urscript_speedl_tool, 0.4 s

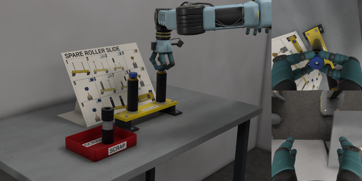R 587 207 1855, 0 100 0, -67 0 -74, 112, tips 19 -66 131, 19 66 131, -19 66 131, -19 -66 131. L 112 342 1528, 0 100 0, 38 0 -92, 6, tips 19 11 107, 19 -11 107, -19 -12 108, -19 13 108. Base. Camera 523, 0 27 96, 100 -2 0

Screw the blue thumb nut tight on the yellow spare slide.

speedl(in_tool([0.000, 0.000, 0.000, 0.00, 0.00, 0.00]), a=5) # right
rq_move(0) # right
set_thumb([0.000, 0.000, 0.000]) # right
set_index([0.000, 0.000, 0.000]) # right
set_middle([0.000, 0.000, 0.000]) # right
set_ring([0.000, 0.000, 0.000]) # right
speedl(in_tool([0.000, 0.000, -0.001, 0.00, 0.00, 0.02]), a=5) # left
rq_move(203) # left
set_thumb([0.000, 0.012, 0.003]) # left
set_index([0.000, -0.013, 0.003]) # left
set_middle([0.000, -0.014, 0.004]) # left
set_ring([0.000, 0.014, 0.006]) # left
set_base([0.000, 0.000, 0.000])
